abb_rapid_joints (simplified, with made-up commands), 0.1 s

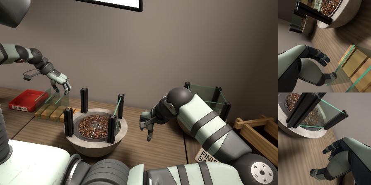R joints 160 80 50 132 70 -12 -63, 394 -281 1019, 1 -1 -100, 87 49 0, 30, tips 13 10 105, 12 69 105, 5 36 62, -8 34 55. L joints 124 23 34 67 3 -52 -101, 627 144 1001, 26 0 -97, 1 100 0, 27, tips 13 -19 104, 20 -59 106, 5 -59 105, -8 -33 55. Torso joints 686. Base. Camera -181 -263 1490, 88 4 -47, 10 -99 11
T_ROB_R: MoveAbsJ [159.8,80.2,50.1,132.5,69.8,-12.2,-62.9], v10, fine, tool0;
T_ROB_R: g_MoveTo 30.3;
T_ROB_R: Set_thumb [13.0,9.9,104.8];
T_ROB_R: Set_index [12.5,69.2,105.4];
T_ROB_R: Set_middle [5.1,36.5,61.9];
T_ROB_R: Set_ring [-8.4,33.9,55.2];
T_ROB_L: MoveAbsJ [123.8,23.1,33.6,66.5,3.4,-51.6,-100.6], v10, fine, tool0;
T_ROB_L: g_MoveTo 26.8;
T_ROB_L: Set_thumb [12.9,-19.3,104.3];
T_ROB_L: Set_index [19.6,-58.7,105.8];
T_ROB_L: Set_middle [4.9,-58.7,105.4];
T_ROB_L: Set_ring [-8.1,-33.3,55.5];
Set_torso [685.7];
Set_base [0.0,0.0,0.0];

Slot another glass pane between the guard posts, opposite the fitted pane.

T_ROB_R: g_MoveTo 31.0;
T_ROB_R: Set_thumb [13.1,9.6,104.8];
T_ROB_R: Set_index [12.5,69.4,105.4];
T_ROB_R: Set_middle [5.2,36.4,61.2];
T_ROB_R: Set_ring [-8.4,33.7,54.6];
T_ROB_L: MoveAbsJ [122.0,22.9,33.0,66.9,2.7,-50.2,-101.0], v150, fine, tool0;
T_ROB_L: g_MoveTo 16.3;
T_ROB_L: Set_thumb [12.9,-24.2,104.3];
T_ROB_L: Set_index [19.6,-51.8,105.8];
T_ROB_L: Set_middle [4.9,-54.3,105.4];
T_ROB_L: Set_ring [-8.1,-33.0,55.2];
